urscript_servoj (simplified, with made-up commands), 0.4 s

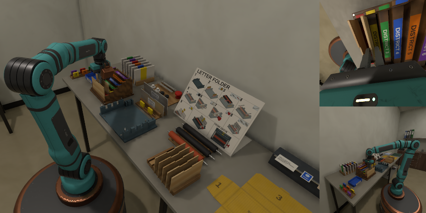R joints -36 -14 119 0 76 131, 415 261 112, 0 0 -100, 100 -8 0, 13. Camera -162 -809 802, 58 56 -59, 72 -69 6
servoj([-0.6354, -0.2502, 2.0690, 0.0016, 1.3253, 2.2873])
rq_move(225)

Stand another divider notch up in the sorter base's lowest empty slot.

servoj([-0.6383, -0.2558, 2.0568, -0.0039, 1.3368, 2.2915])
rq_move(213)
